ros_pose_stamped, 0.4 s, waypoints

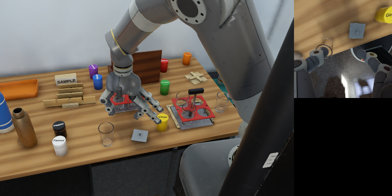R 402 298 145, 0 -1 -100, -36 -93 1, 68, tips 0 -47 176, 30 124 157, 0 44 178, -30 125 157. Base. Camera -257 376 761, 75 -18 -64, -20 -98 4
pose: {position: {x: 0.4019, y: 0.2980, z: 0.1446}, orientation: {x: 0.983, y: -0.182, z: 0.003, w: 0.004}}
gripper: {position: 0.0681}
thumb: {thumb_x: 0.0000, thumb_y: -0.0470, thumb_z: 0.1758}
index: {index_x: 0.0303, index_y: 0.1244, index_z: 0.1572}
middle: {middle_x: 0.0000, middle_y: 0.0445, middle_z: 0.1781}
ring: {ring_x: -0.0303, ring_y: 0.1245, ring_z: 0.1570}
base: {forward: 0.0000, left: 0.0000, turn_left: 0.000}

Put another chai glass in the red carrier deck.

pose: {position: {x: 0.3950, y: 0.3623, z: 0.1340}, orientation: {x: 0.984, y: -0.177, z: 0.000, w: 0.001}}
gripper: {position: 0.0693}
thumb: {thumb_x: 0.0000, thumb_y: -0.0479, thumb_z: 0.1759}
index: {index_x: 0.0303, index_y: 0.1245, index_z: 0.1571}
middle: {middle_x: 0.0000, middle_y: 0.0448, middle_z: 0.1781}
ring: {ring_x: -0.0303, ring_y: 0.1246, ring_z: 0.1569}
base: {forward: -0.0001, left: 0.0000, turn_left: 0.000}
